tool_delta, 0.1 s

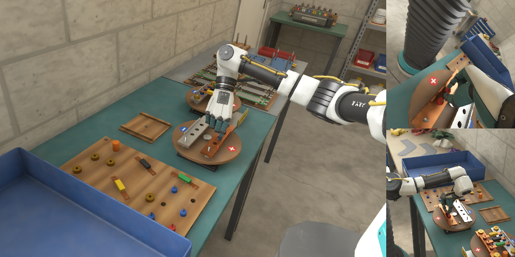R 148 513 737, 0 100 0, -18 0 -98, 6, tips 15 31 124, 16 60 126, 6 45 62, -10 43 56, -22 42 51. Base. Camera 598, 7 56 82, 99 -12 0

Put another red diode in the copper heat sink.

R500500498500500500505t500496500i499503500m500500500r500499500l501500500 B500500500
